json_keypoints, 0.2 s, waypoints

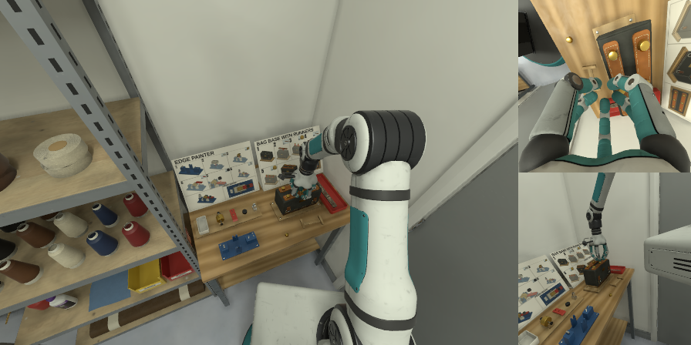R 590 74 201, 1 0 -100, 73 -68 0, 25, tips 0 -21 146, 19 -6 146, 12 16 146, -12 16 146, -19 -6 146. Base. Camera 21 197 953, 66 8 -75, 12 -99 0
{"arm": {"points": [589.4, 73.7, 320.7, 573.8, 89.1, 200.6, 606.7, 58.5, 200.8], "thumb": [0.0, -21.0, 146.5], "index": [18.9, -5.9, 145.9], "middle": [12.1, 16.4, 145.9], "ring": [-11.5, 16.3, 146.0], "little": [-19.3, -6.2, 145.8]}, "base": [0.0, 0.0, 0.000]}

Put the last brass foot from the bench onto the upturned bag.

{"arm": {"points": [564.5, 82.8, 320.7, 542.3, 91.1, 200.8, 585.9, 74.4, 200.7], "thumb": [0.0, -21.7, 146.5], "index": [20.7, -6.5, 146.6], "middle": [12.1, 16.8, 145.5], "ring": [-12.0, 17.2, 146.5], "little": [-20.7, -7.1, 146.9]}}
